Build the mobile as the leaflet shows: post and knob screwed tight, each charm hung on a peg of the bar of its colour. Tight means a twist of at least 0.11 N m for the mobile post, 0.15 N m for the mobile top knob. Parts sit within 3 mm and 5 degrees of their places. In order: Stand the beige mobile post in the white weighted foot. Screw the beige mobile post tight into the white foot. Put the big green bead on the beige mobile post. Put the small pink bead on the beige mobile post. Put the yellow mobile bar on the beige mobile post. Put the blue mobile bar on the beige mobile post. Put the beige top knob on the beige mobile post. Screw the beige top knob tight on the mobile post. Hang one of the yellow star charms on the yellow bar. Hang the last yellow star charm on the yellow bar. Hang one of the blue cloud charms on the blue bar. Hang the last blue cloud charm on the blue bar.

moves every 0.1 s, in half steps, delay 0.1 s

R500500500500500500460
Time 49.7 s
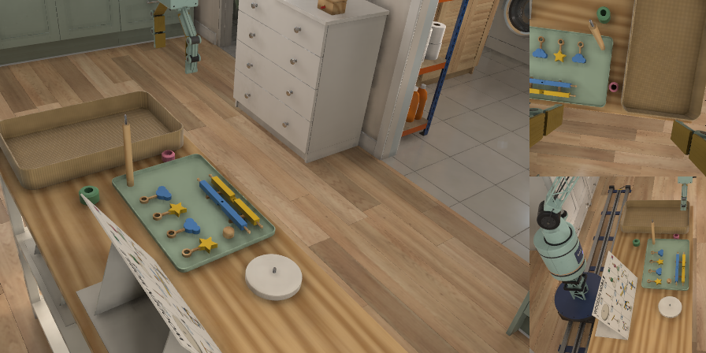C535 R451657604500600500443500582176e385517523

R489500481500494500460
R470500449500482500460
R454498423502474499460
R448498410502470499460
R445498403500468500460
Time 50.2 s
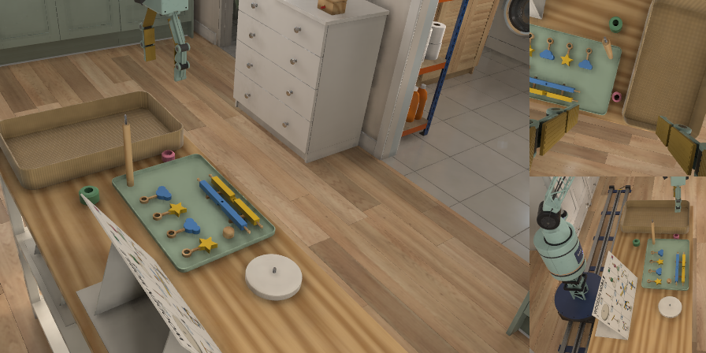C535 R444658591501600501431500573129e381511516

R442500401498468501460
R443508403496468501460
R447518408494468502460
R454530423495474504472
R467538442495482504500
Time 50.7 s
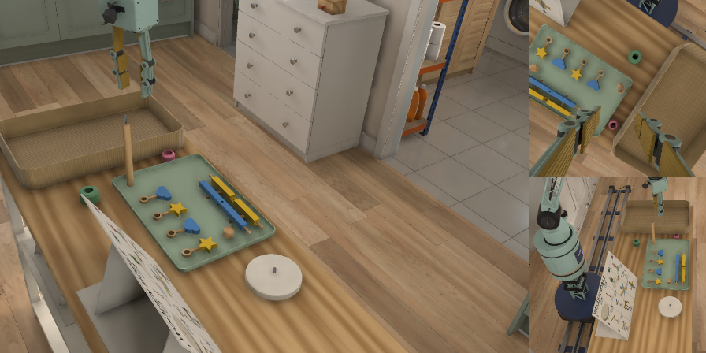C535 R430660567502600502414500550064e370498499

R482542466495490504500
R491538486
R497526497
hold
R501500502
